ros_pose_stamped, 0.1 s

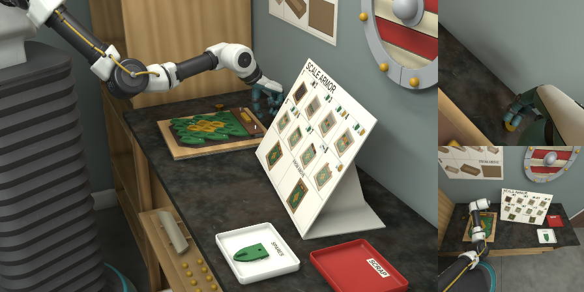R 540 -503 55, 0 -1 -100, 96 -28 0, 30, tips 15 24 124, 24 68 125, 7 69 125, -10 40 66, -21 39 60. Base. Camera -688 -1567 748, 62 65 -44, 71 -71 -4
pose: {position: {x: 0.5400, y: -0.5035, z: 0.0548}, orientation: {x: 0.800, y: 0.599, z: -0.001, w: 0.002}}
gripper: {position: 0.0299}
thumb: {thumb_x: 0.0151, thumb_y: 0.0238, thumb_z: 0.1242}
index: {index_x: 0.0238, index_y: 0.0681, index_z: 0.1254}
middle: {middle_x: 0.0067, middle_y: 0.0693, middle_z: 0.1252}
ring: {ring_x: -0.0096, ring_y: 0.0398, ring_z: 0.0664}
little: {little_x: -0.0214, little_y: 0.0388, little_z: 0.0596}
base: {forward: 0.0000, left: 0.0000, turn_left: 0.000}

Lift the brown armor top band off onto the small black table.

pose: {position: {x: 0.5110, y: -0.4707, z: 0.0759}, orientation: {x: 0.843, y: 0.538, z: 0.003, w: 0.001}}
gripper: {position: 0.0266}
thumb: {thumb_x: 0.0155, thumb_y: 0.0255, thumb_z: 0.1242}
index: {index_x: 0.0238, index_y: 0.0671, index_z: 0.1254}
middle: {middle_x: 0.0067, middle_y: 0.0681, middle_z: 0.1252}
ring: {ring_x: -0.0096, ring_y: 0.0398, ring_z: 0.0654}
little: {little_x: -0.0212, little_y: 0.0388, little_z: 0.0596}
base: {forward: -0.0001, left: -0.0001, turn_left: 0.000}
